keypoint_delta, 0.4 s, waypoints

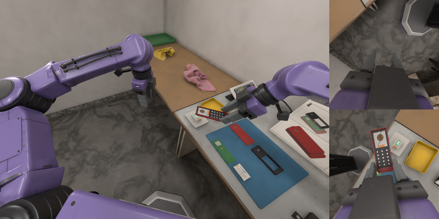R 234 346 283, -47 87 17, 34 0 94, 47. L -80 355 374, 0 100 0, -29 0 -96, 45. Base. Head 11 48. Camera 504, 0 75 67, 100 0 0

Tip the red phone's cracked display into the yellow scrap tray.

R502500499503500510497500491 L502499500500500500501500500 B500500506 E499500
